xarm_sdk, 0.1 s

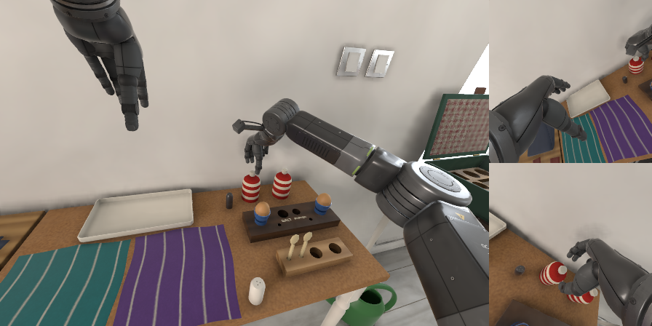R 699 -262 147, 0 0 -100, 100 -3 0, 56, tips 15 11 125, 24 82 125, 6 82 126, -10 41 66, -21 39 59. L 536 25 384, 0 0 -100, -100 0 0, 96, tips 15 12 123, 21 -106 124, 4 -106 125, -13 -107 122, -28 -104 102. Base. Head -19 19. Camera 188 -32 480, 80 -31 -51, -32 -94 7
right.set_servo_cartesian([698.8, -262.1, 146.8, -179.8, -0.1, 88.6])
right.set_gripper_position(500)
right.move_thumb(15.2, 10.8, 124.5)
right.move_index(24.0, 82.1, 125.5)
right.move_middle(6.4, 82.4, 125.6)
right.move_ring(-9.8, 40.6, 65.8)
right.move_little(-21.0, 39.2, 59.4)
left.set_servo_cartesian([535.9, 24.9, 383.6, -179.8, 0.1, -90.0])
left.set_gripper_position(850)
left.move_thumb(15.1, 12.0, 123.1)
left.move_index(21.1, -105.7, 124.2)
left.move_middle(4.0, -106.2, 125.3)
left.move_ring(-12.5, -106.9, 121.5)
left.move_little(-28.1, -104.4, 102.2)
base.move(0.0, 0.0, 0.0)
head.move(-19.3, 19.5)

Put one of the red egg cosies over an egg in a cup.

right.set_servo_cartesian([706.4, -263.1, 125.2, -180.1, 0.0, 88.4])
right.set_gripper_position(506)
right.move_thumb(15.4, 10.0, 124.5)
right.move_index(23.9, 81.9, 125.5)
right.move_middle(6.4, 82.0, 125.5)
right.move_ring(-9.8, 40.6, 65.9)
right.move_little(-20.7, 39.2, 59.4)
left.set_servo_cartesian([535.5, 24.5, 383.7, -179.8, 0.1, -90.0])
base.move(0.1, -0.1, 0.0)
